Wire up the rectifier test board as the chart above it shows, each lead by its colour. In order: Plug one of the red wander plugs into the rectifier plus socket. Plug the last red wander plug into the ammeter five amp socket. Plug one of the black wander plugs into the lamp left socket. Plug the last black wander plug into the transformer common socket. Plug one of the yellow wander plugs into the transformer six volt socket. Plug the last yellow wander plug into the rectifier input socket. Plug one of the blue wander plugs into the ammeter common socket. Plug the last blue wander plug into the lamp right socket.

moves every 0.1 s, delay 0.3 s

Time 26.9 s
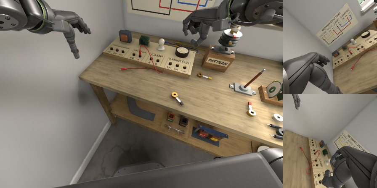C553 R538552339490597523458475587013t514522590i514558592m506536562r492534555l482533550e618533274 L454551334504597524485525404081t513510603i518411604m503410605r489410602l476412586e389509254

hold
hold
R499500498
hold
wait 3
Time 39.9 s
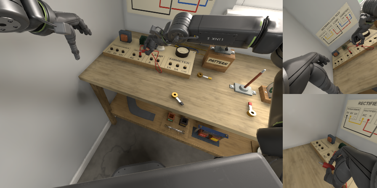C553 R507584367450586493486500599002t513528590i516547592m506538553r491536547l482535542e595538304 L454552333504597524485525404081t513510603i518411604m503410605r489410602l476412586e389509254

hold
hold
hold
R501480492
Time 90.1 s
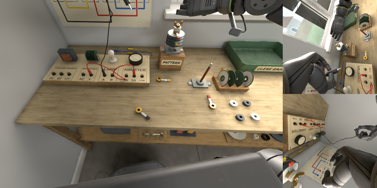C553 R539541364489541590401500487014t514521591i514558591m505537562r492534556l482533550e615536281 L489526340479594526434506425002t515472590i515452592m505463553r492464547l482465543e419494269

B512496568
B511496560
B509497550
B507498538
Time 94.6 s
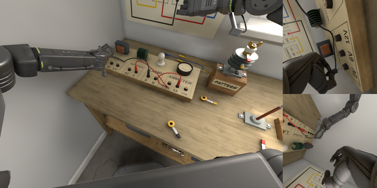C553 R539541364489541590401500487014t514521591i514558591m505537562r492534556l482533550e618536276 L447603391439548563428500431002t515472591i515452592m505463553r492464547l482465543e414545296

L499505499
hold
L499498499
L499497499
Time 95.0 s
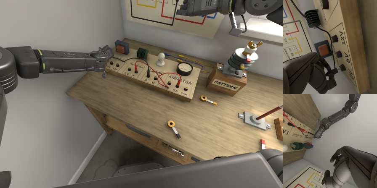C553 R539541364489541591401500487014t514521591i514558591m505537562r492534556l482533550e617536277 L447605391439548563428500431002t515472591i515452592m505463553r492464547l482465543e414546297

hold
hold
hold
hold
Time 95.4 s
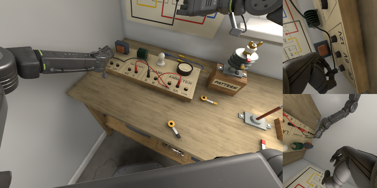C553 R539541364489541590401500487014t514521591i514558591m505537562r492534556l482533550e618536276 L447605391439548563428500431002t515472591i515452592m505463553r492464547l482465543e414546296

hold
L499501498t503477485i506522481
L499503498t503477484i506523480
L499506498502500498500t503475483i506524478
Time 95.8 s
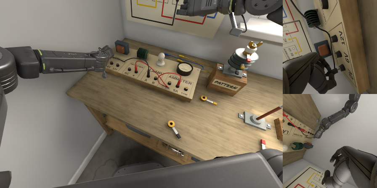C553 R539541364489541590401500487014t514521591i514558591m505537562r492534556l482533550e618536276 L447605391439548563428500431002t515472591i515452592m505463553r492464547l482465543e414546296

L498508498504500496500
L498509498505500495500
L498510498505500494500
L498511498
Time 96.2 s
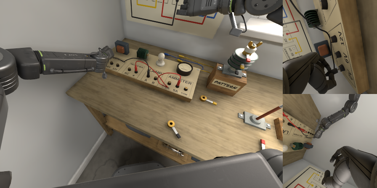C553 R539541364489541591401500487014t514521591i514558591m505537562r492534556l482533550e617536277 L446605391440548564428503431002t514471591i515452592m505463553r492464547l482465543e413548296

L498512499502500497500
hold
hold
hold
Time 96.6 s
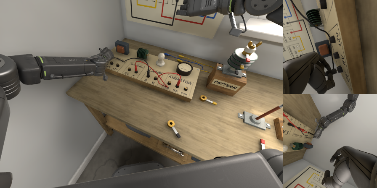C553 R539541364489541591401500487014t514521591i514558591m505537562r492534556l482533550e617536277 L446607391442548566428510431001t512471590i515451592m505463553r492464547l482465543e412552296

hold
R502507506492504508500t500501499 L499501498t503487494i503515491
R506515511483508515500t501507498i501494498m500500499r500500499 L500498498500500500500t500500501i500501500
R510521516476512521500t501502500i500498501m500499500r500499500 L500497498t500501500i500499500
R511522516474513522500t500505499i500495499m500500499r500500499 Lt500502500i500498500
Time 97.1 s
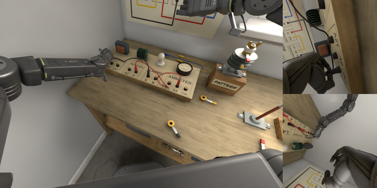C553 R539541364489541590401500488014t514521591i514558591m505537562r492534556l482533550e617536277 L446608391443548567429511431001t511470590i515451592m505463553r492464547l482465543e411552296

R511523516473514521500t501512495i502489495m500500498r500500498l500500498 Lt500502499i500498499
R511523516473515519500t500499500i500498500m500500501r500501500l501500500 Lt500503499i500498499
R511524517472517518500t500495502i499504502m500500501r500500501l500500501 Lt501507500i499491499m500501503r500500502l500500501
R512525518472518517500e491493512 L500498498t502506501i499493500m500500505r500501503l501502505
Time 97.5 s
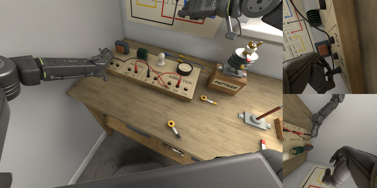C553 R542549369488561579403476503007t515526590i515554591m505537562r492534555l482533550e617537279 L446607391443548566429510431004t511473591i515449593m505463553r492464547l482465543e411552295

R512525518472519515500 L503496495m500500506r500502506l500501503
R512526518472520514500 L507491489m500500505r500501503
R512527518473522512500 L510474480499500499500t501500500m500500504l500500501e493479495
R512528518473524511500 L511456472496501497500i500501500m500500503r500500502e488463490
